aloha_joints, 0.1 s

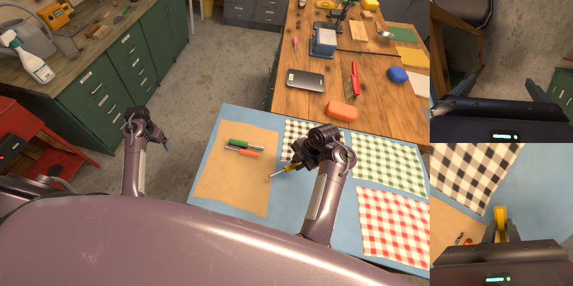R joints 12 -7 15 89 -49 -103 -94, 490 -222 958, 0 -1 -100, -78 -62 1, 24. L joints 3 1 25 94 -2 -96 -23, 433 386 928, 0 0 -100, 0 100 0, 110. Torso joints 916. Base. Camera 121 19 1611, 50 14 -86, 27 -96 0
[0.044, 0.015, 0.430, 1.637, -0.029, -1.682, -0.401, 1.00, 0.206, -0.119, 0.256, 1.552, -0.850, -1.798, -1.636, 0.21, 0.916, 0.000, 0.000, 0.000]

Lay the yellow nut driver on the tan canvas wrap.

[0.044, 0.015, 0.430, 1.637, -0.030, -1.682, -0.401, 1.00, 0.205, -0.117, 0.137, 1.542, -0.764, -1.779, -1.464, 0.00, 0.916, 0.000, 0.000, 0.000]
